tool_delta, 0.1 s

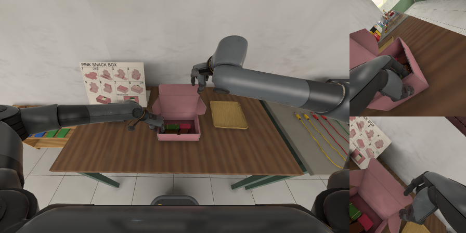R 99 326 430, -2 100 8, -23 -9 97, 20, tips 16 21 123, 26 71 125, 6 44 75, -13 40 67. L -92 594 367, 4 100 2, -100 4 -5, 0, tips 16 -36 124, 24 -56 123, 6 -46 61, -13 -42 57. Base. Head 0 52. Camera 1427, 0 78 62, 100 0 0

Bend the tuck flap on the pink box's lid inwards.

R521528489501498517499t500500500i500500500m500500500r500500500 L503501516500502500500t503484495i499508497m500501503r500501500 B500500500
